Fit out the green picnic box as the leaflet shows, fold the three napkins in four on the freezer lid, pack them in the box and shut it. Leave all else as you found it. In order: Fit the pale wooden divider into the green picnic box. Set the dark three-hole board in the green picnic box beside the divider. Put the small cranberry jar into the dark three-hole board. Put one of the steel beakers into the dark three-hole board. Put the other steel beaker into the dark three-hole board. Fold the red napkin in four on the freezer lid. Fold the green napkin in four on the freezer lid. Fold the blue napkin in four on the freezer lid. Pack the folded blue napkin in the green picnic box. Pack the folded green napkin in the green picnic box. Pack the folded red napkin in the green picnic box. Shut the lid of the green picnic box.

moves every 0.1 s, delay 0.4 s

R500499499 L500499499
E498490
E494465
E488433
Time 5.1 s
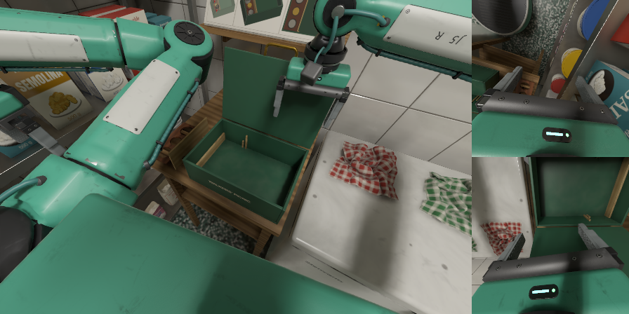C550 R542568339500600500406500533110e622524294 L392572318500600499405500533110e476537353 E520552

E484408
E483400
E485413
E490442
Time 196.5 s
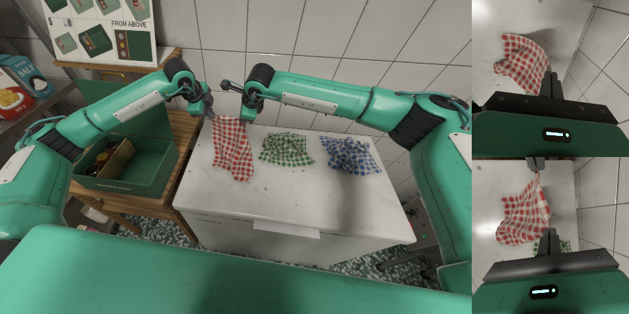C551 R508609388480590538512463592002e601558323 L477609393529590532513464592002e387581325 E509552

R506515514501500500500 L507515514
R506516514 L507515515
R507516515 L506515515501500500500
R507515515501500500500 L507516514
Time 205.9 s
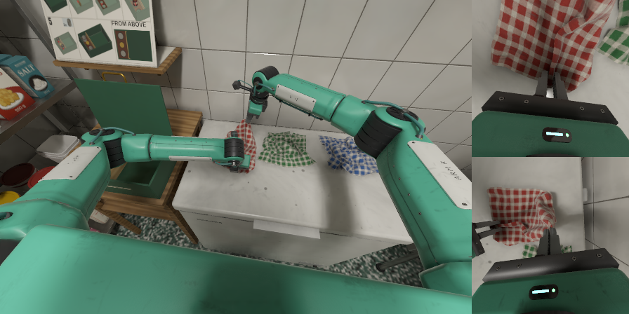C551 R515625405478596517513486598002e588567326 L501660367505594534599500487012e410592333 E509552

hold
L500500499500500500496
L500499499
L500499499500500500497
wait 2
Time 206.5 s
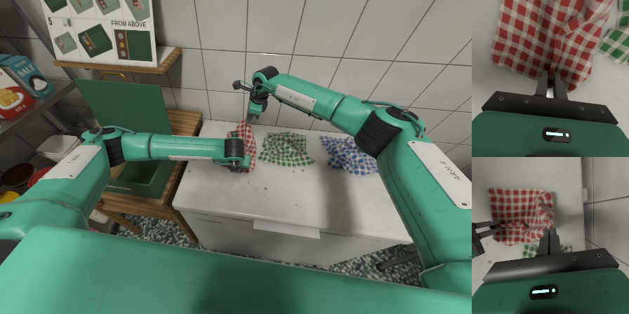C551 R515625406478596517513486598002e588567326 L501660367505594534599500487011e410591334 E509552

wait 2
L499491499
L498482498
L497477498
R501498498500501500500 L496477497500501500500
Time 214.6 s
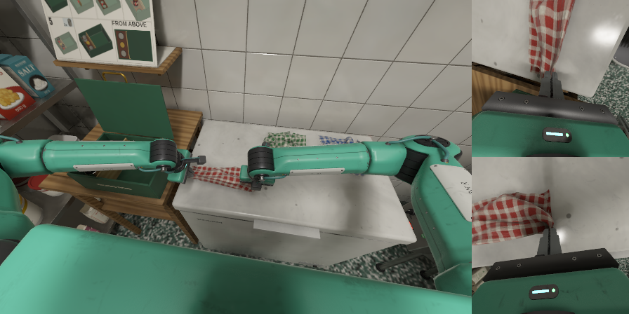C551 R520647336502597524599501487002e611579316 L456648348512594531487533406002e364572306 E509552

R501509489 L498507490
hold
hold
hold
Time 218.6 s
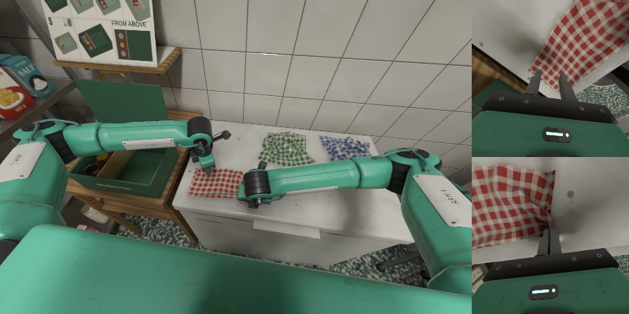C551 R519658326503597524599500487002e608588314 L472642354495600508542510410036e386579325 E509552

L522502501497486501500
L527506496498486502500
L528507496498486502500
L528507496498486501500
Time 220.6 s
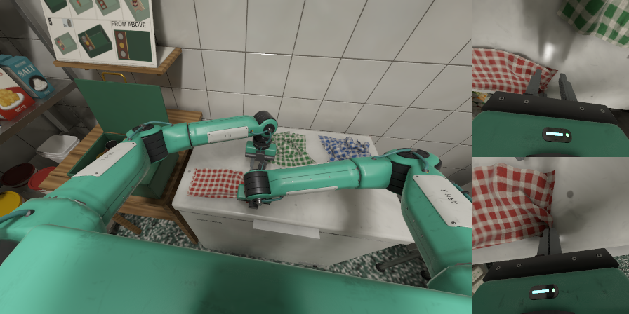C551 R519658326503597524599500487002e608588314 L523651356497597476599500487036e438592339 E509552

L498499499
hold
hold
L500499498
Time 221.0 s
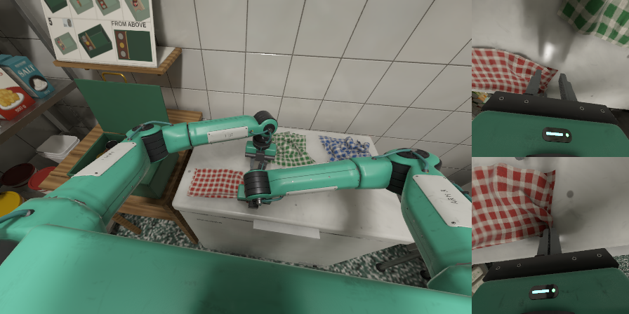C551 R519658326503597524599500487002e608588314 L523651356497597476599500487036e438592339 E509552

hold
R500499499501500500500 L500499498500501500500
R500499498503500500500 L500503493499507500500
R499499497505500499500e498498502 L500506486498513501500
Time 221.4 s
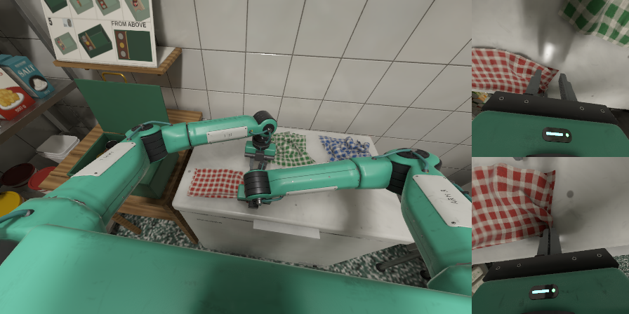C551 R519658326503597524599500487002e608588314 L522651356497597476599500487036e437592339 E509552

R499499497507500499500 L499508483498515501500
R500498497507500499500 L499509485498514500500
L499511489499509500500
L499512493
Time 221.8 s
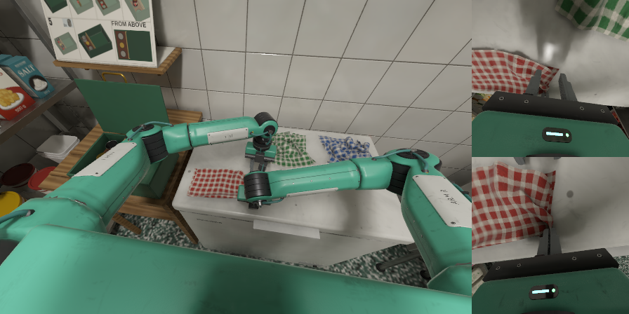C551 R519658326503596527599500487002e608588313 L522652354495597475598500479036e438593339 E509552

L499510497
L500506499
L500503499
L500503499
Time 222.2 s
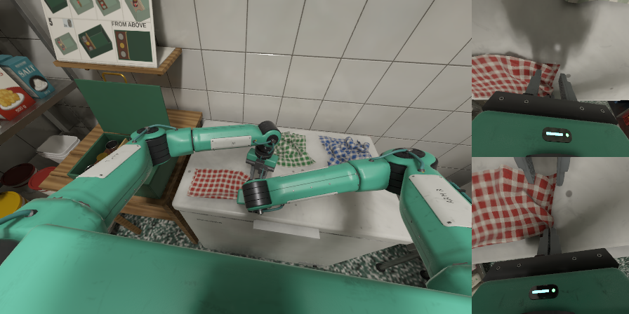C551 R519658325504594534599500487002e607588314 L522657349490596474593500463036e440594338 E509552

hold
hold
hold
hold
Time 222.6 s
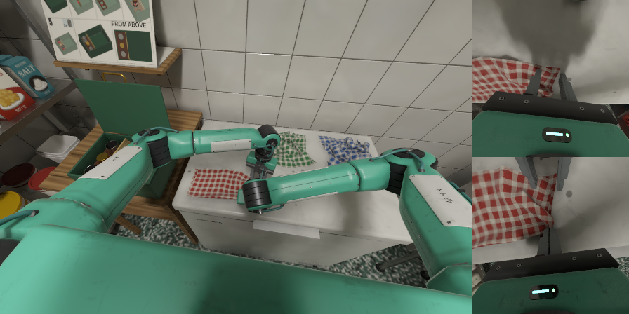C551 R519658325504594533599500487002e607588314 L522660348490596474593500463036e440596337 E509552

hold
R498500499
L499500499
hold
hold
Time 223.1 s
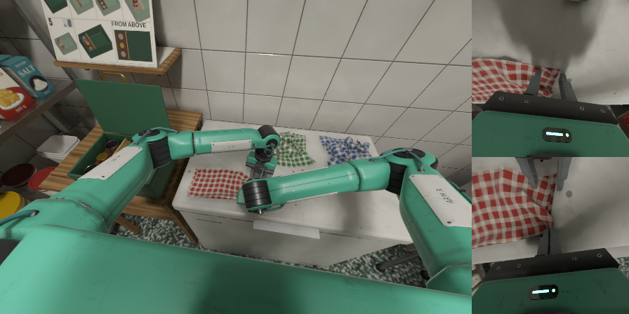C551 R519658325504594533599500487002e607588314 L522660348490596474593500463036e440596337 E509552

L500500499
L500500499500500500497
hold
L500500499500500500497
hold
L500500499500500500497
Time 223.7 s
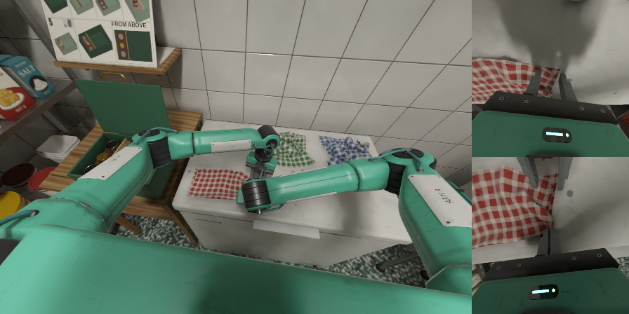C551 R518658325504594534599500487002e606588314 L522660349490596474593500463036e440596337 E509552

hold
L499500499500500500497
hold
L500500499500500499497
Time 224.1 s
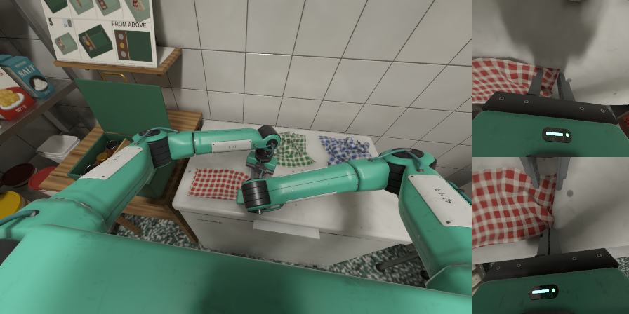C551 R518658325504594533599500487002e606588314 L522660349490596474593500463030e440596337 E509552

hold
L500500499500500500497
hold
L500500499500500500497
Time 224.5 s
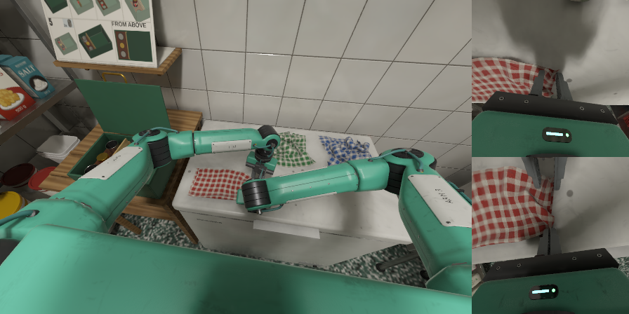C551 R518658325504594533599500487002e606588314 L522660349490596474593500463024e440596337 E509552

hold
L500500499500500500497
hold
L499500499500500500497
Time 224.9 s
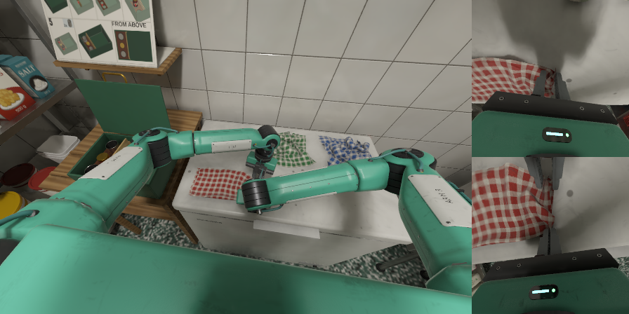C551 R518658325504594533599500487002e606588314 L522660349490596474593500463018e440596337 E509552

hold
L500500499
hold
hold
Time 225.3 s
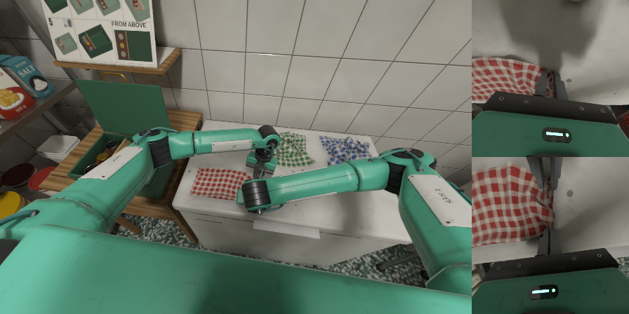C551 R518658325504594534599500487002e606588314 L522660349490596474593500463013e440596337 E509552

L500499499500500500497
L500499499500500500497
L499499499501500499497
L499499499501500499497
R499499499 L499500499500500500497
L500500499
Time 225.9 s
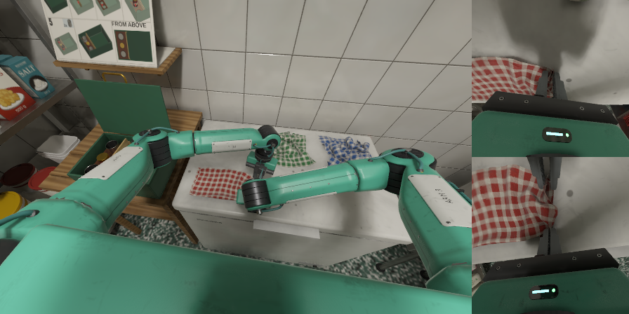C551 R518658325504594534599500487002e606588314 L522660348490596474593500463011e440596337 E509552

hold
hold
hold
hold
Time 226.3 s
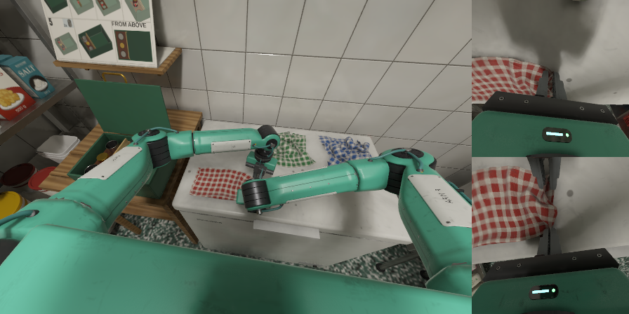C551 R518658325504594533599500487002e606588314 L522660348490596474593500463010e440596337 E509552

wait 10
L500498499
L500496499
L499495499
L499494500
R498494499 L498491502500497500500
R497490499499500500500 L496489505501494500500
R496488499497500500500 L495488506501493500500
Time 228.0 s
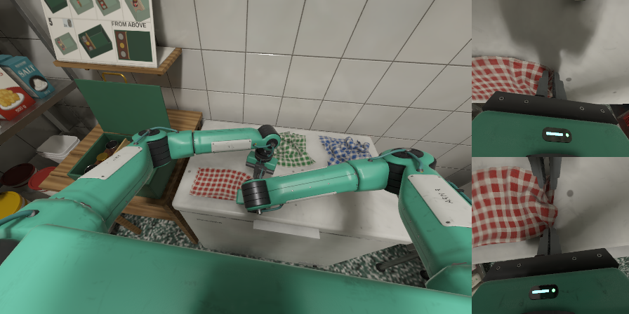C551 R518658325504594533599500487002e606588314 L522660348490596474593500463010e440596337 E509552

R496488499 L495488506500494500500
R496488499498500500500 L496488506500494499500
R497489498498500500500 L496489506501494499500
R498493498 L497492503501496500500
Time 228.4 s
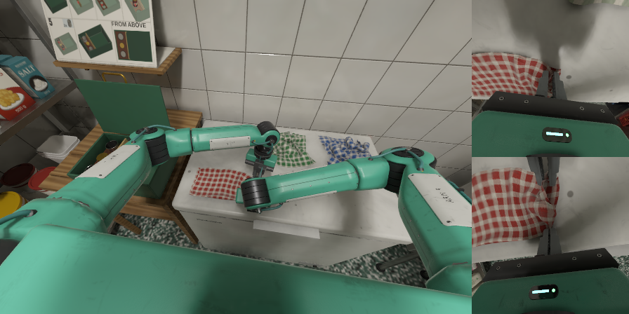C551 R518656325504594533599500487002e606587315 L521656350491596475595500467010e438594338 E509552

hold
hold
hold
R501504499 L503504495500502500500
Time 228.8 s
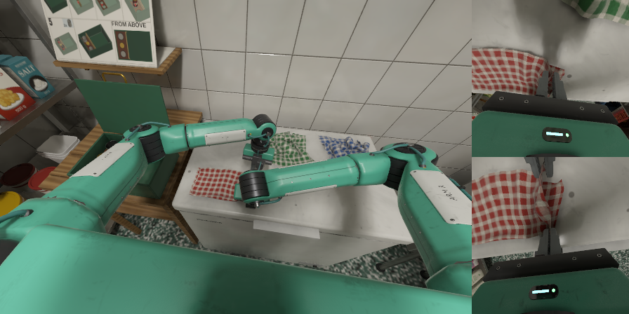C551 R516651325504596529599500487002e605585316 L520651353494597475597499477010e435592339 E509552

R503509499501500500500 L506508491500503500500
R504510498 L508509489500503500500
R504510498502500500500 L508508489500504500500
R504510499e503502498 L508509489500504500500
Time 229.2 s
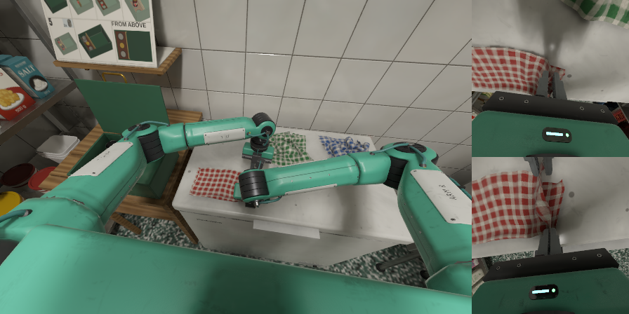C551 R516651325504596529599500487002e605585316 L520651353494597475597500478010e435592339 E509552

R504510499501500500500 L507509490500503500500
R502505499501500500500 L504505494
L501500497
hold
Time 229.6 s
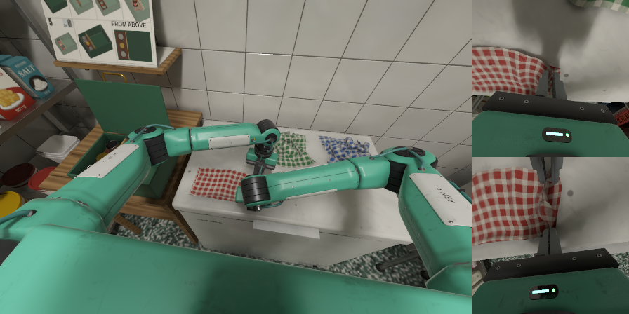C551 R517655325504595531599500487002e606587315 L523654349493597475596500473010e438594338 E509552

hold
L500499499500501500530
R500500499
hold
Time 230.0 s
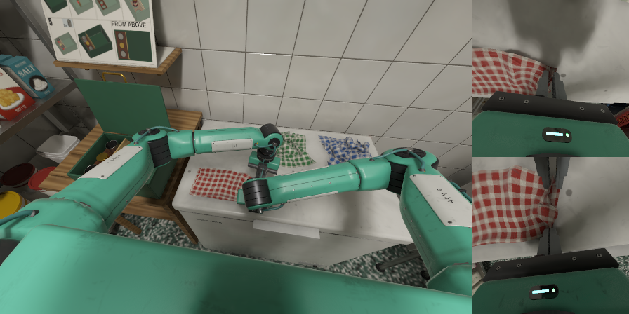C551 R519657325504595532599500487002e607588314 L525657347492596475595500470010e440595338 E509552

hold
hold
L499497500
L499494500
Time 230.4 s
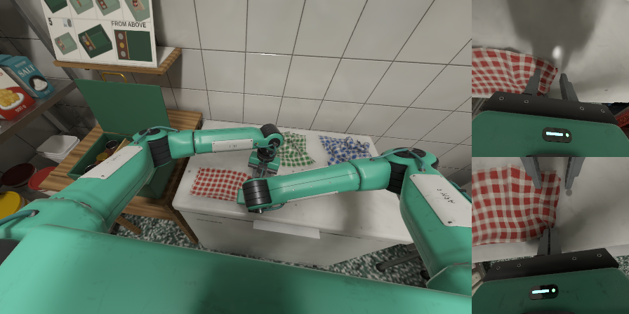C551 R519657325504595532599500487002e607588314 L525657346492596475595500469040e440595338 E509552

L500492499
L500493499
L499495499
hold
hold
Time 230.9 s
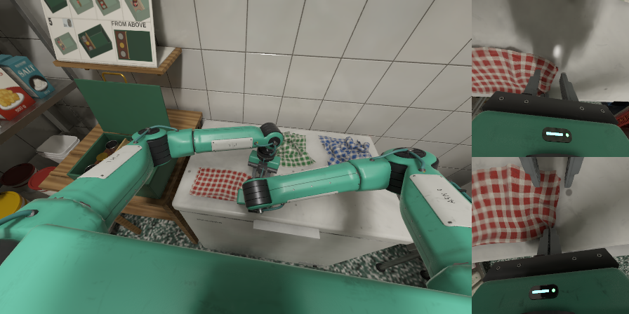C551 R519657325504595532599500487002e607588314 L525655347492596475595500469040e440595338 E509552

hold
L503508498500505500500
L506516497500510500500
L504513497501508500500
L501506499
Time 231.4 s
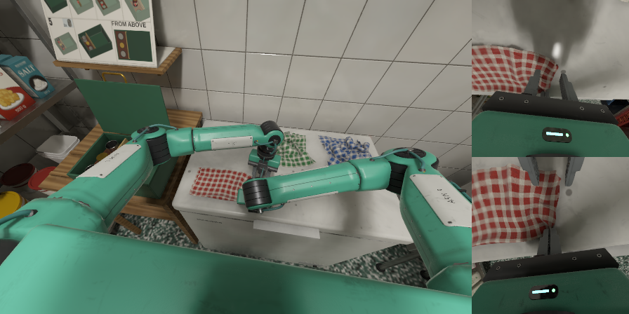C551 R519657325504595532599500487002e607588314 L525654347492597475595500469040e440594338 E509552

L500503499
L499503499
hold
hold
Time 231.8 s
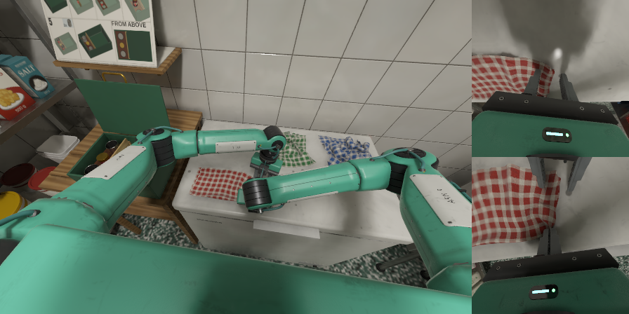C551 R519657325504595532599500487002e607588314 L526658346489596476592500461040e443595338 E509552

hold
L500500499500500499497
hold
L499500499500500500497
hold
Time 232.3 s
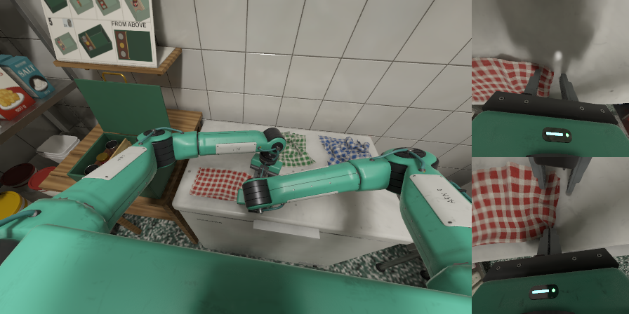C551 R519657325504595532599500487002e607588314 L526660346489597477592500460040e443596337 E509552

L500500499500500500497
hold
L500500499500500500497
hold
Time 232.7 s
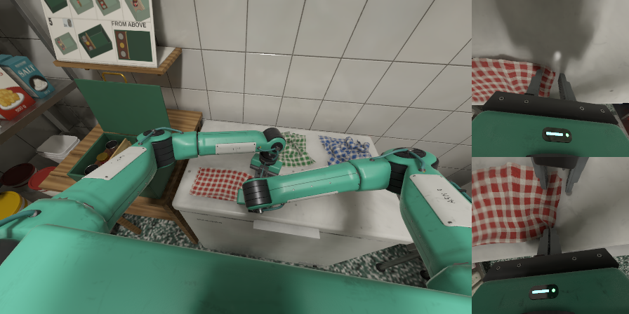C551 R519657325504595532599500487002e607588314 L526660346490597477592500460034e443596337 E509552

L500500499500500500497
hold
L499500499500500500497
hold
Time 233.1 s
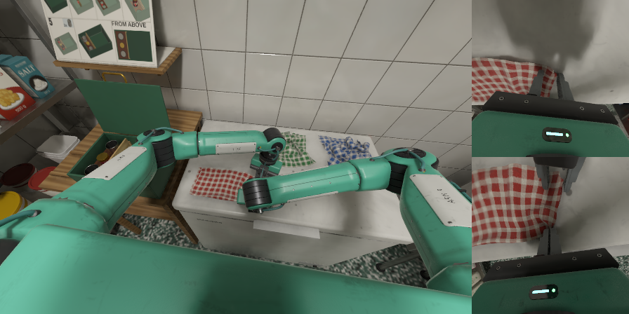C551 R519657325504595532599500487002e607588314 L526660346490597477592500460028e443596337 E509552

L500500499500500499497
hold
L500500499500500500497
hold
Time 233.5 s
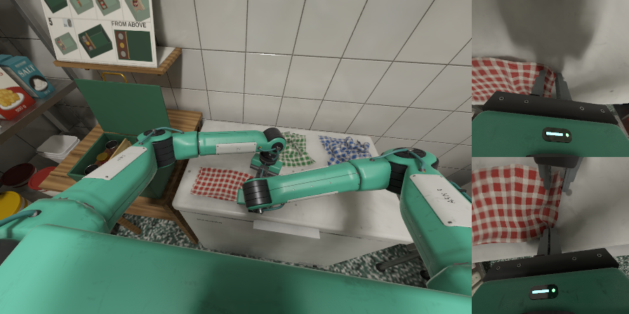C551 R519657325504595532599500487002e607588314 L526660346489597477592501460022e443596337 E509552

L500500498500500500497
hold
L499500499500500500497
hold
